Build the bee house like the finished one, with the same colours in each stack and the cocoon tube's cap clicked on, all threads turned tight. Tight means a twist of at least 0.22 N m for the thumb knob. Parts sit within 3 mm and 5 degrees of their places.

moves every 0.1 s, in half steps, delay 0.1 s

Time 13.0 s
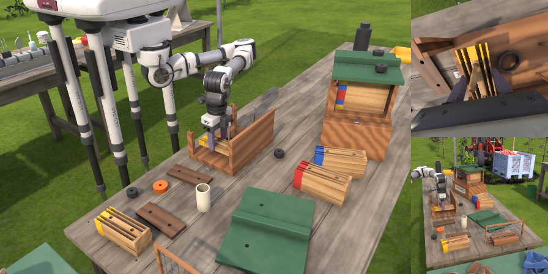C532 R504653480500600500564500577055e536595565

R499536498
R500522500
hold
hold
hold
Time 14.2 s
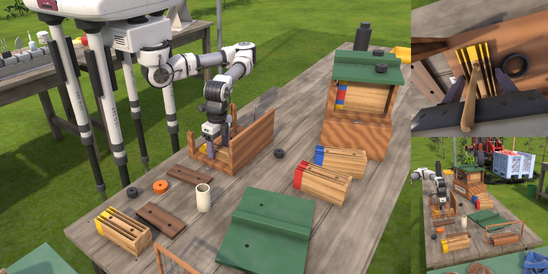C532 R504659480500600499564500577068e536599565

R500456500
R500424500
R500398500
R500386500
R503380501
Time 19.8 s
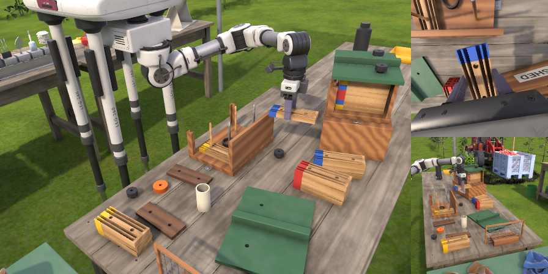C532 R565625481501600500546500589055e533581567

R414472566501514502500
R413478566501514502500
R411484567501514502500e442472576
R411490567501514502500e436470577
R417496562501514502500e441486570
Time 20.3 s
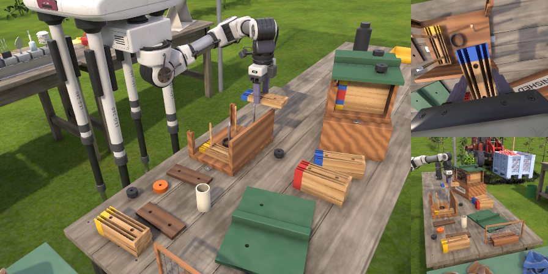C532 R541617499500600500558500582055e522577586

R441508543
R469520522499504503500
R488516508
R496506502500502500500
hold
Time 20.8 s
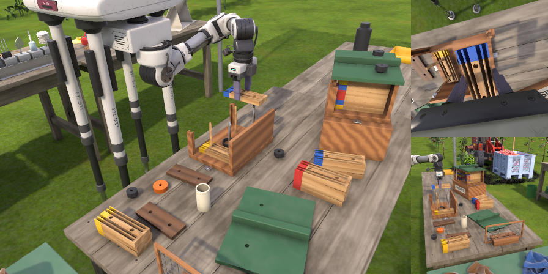C532 R528619509499600500563501578055e513577597

hold
R501510502
R499520503
R499528503
R500530500
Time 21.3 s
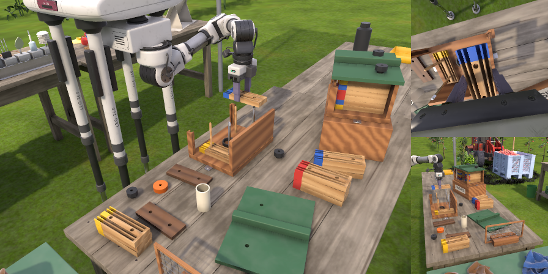C532 R528621509500600500564500577055e513578597

R500536500
R500544500
R500552500
R500558500
R500564500
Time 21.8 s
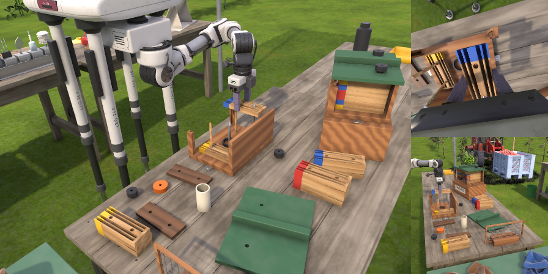C532 R528630509500600500564500577055e514583598

R500566500
R500566500
R500566500
R499562498
R499554498
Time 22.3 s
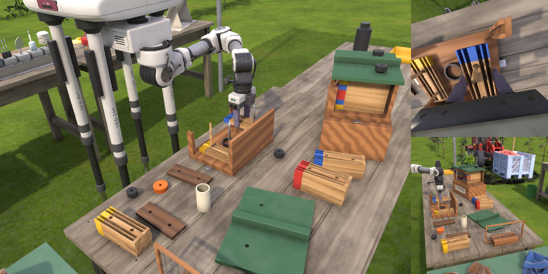C532 R528649509500600500564500577055e515592599

R500546500
R500536500
R500520500
hold
R500500500
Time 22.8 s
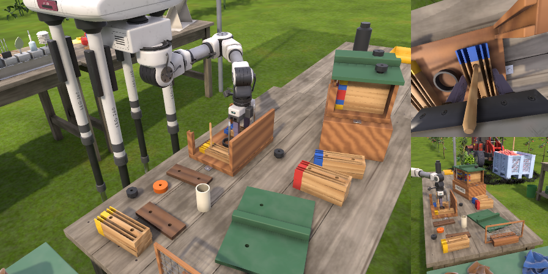C532 R528660509500600500564500577055e516597598

hold
R500500500500500500513
hold
hold
hold
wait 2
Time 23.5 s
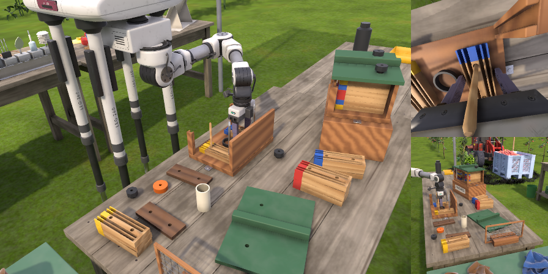C532 R528660509500600500564500577068e516597598

R500496500
R500474500
R501446502
R501416502
R500398500
R502388499
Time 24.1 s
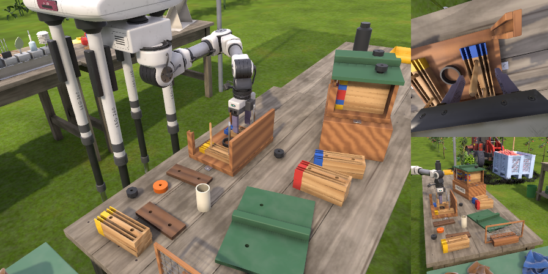C532 R528652509500600500564500577068e515592599

R504390494500500500508
R518402473
R532420448
R549450424e547460425
R559478412500498500500e552472413
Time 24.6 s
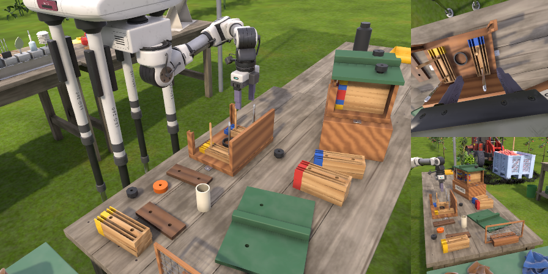C532 R532624504500600500563500577076e518579592

R562502406e552486409
R562516406500498500500
R562524406
R561530407497498499500
R561532407
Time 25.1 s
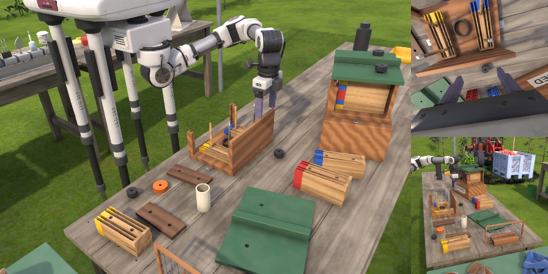C532 R547624481499600501563500578076e530576569

R561532407499498498500
R562532406
R562532406499498498500
R562532406
R561532409499498498500
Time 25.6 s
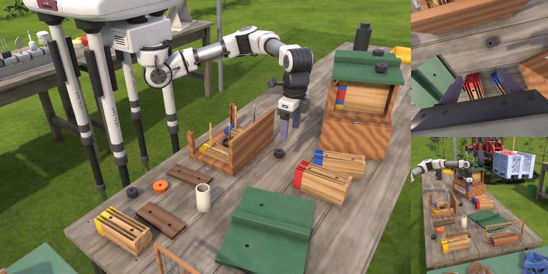C532 R562631457499600500561500579076e538581544

R561534409
R557532413499498498500
R546526432
R533518454
R518510478
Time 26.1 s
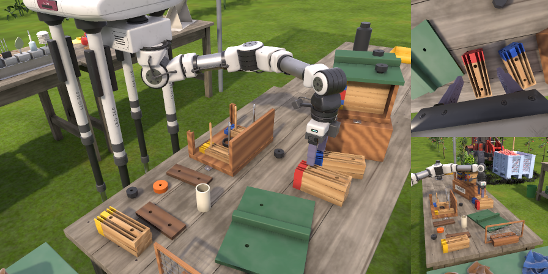C532 R575638437499600500560501580076e537587517

hold
R502502499
hold
R500506500
R498526496
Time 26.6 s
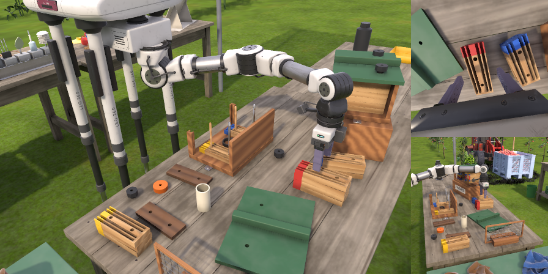C532 R578639433500600500560500580076e536588513

R496548496
R496558496
R497550499
R500528500500498500500
R500510500
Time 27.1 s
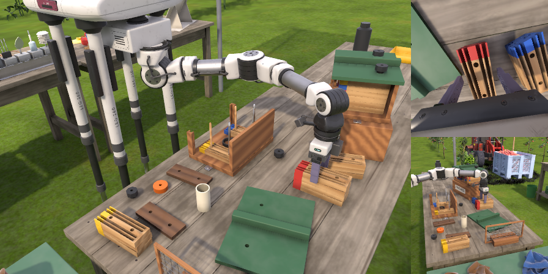C532 R577651432500600500560500580076e537592513

hold
R500500500500500500468
hold
hold
hold
hold
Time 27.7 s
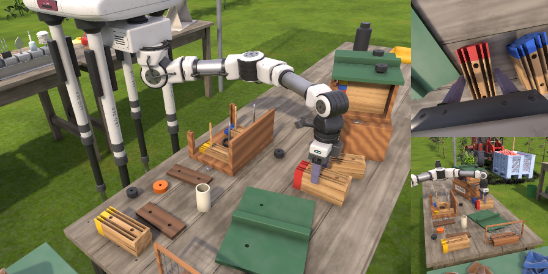C532 R578651432500600500560500580067e537593513

hold
R501496502
R498474505
R493450513
R475440539500502500500
R456446569
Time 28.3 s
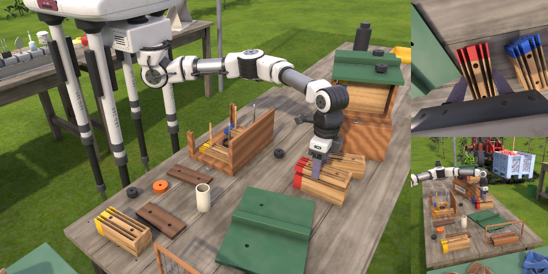C532 R577646433500600500560500580055e537591515

R445452586
R442454590
R442456590501502502500
R443456591
R440456591501502502500
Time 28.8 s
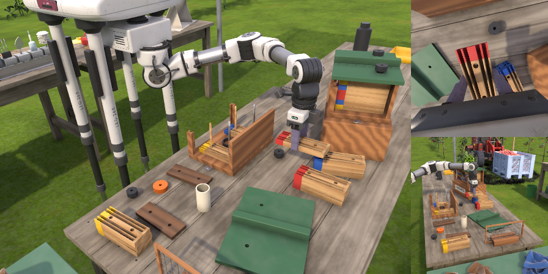C532 R564634453501600499561500580055e538582540

R440456591501502502500
R442458590
R443460591501502502500
R441466592
R440472595e456484594
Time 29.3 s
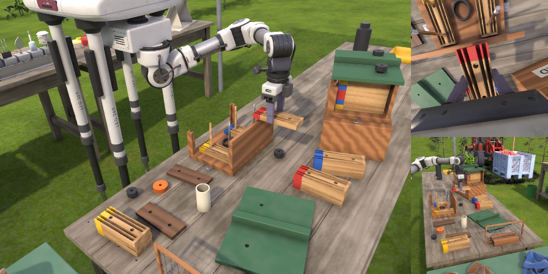C532 R550623476500600499562500579055e532576564

R439480596501502502500e449490595
R439486596
R438492594501502502500
R442496590
R458508564
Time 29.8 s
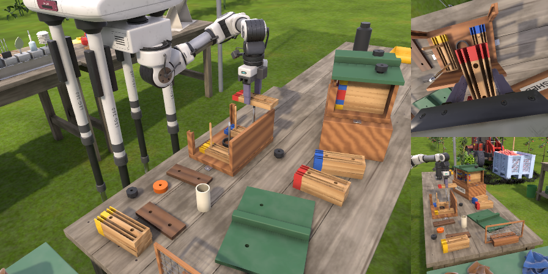C532 R534618500500600500563500578055e520575588

R478518536500502500500
R493518513
hold
R500500500
hold
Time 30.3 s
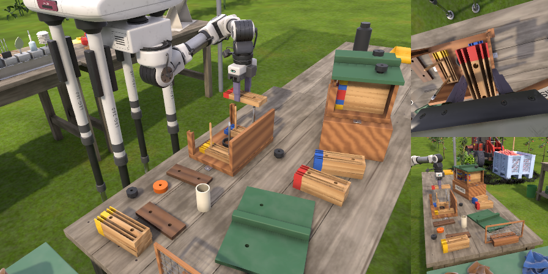C532 R529621509500600500564500577055e514579597

R500500500
R500506500
R500512500500498500500
R500518500
R500524500
R500532500e500510504
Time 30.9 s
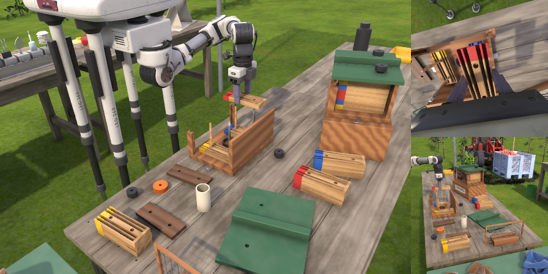C532 R529623509500600500563500577055e514579597

R500540500
R498544501
R500550500
R500554500
R499558498
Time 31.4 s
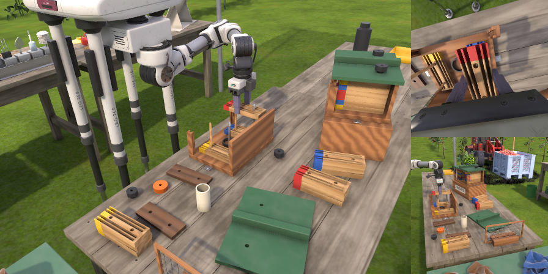C532 R529635509500600500563500578055e514584598

R500560500
R500558500
R500554500
R500548500
R500540500
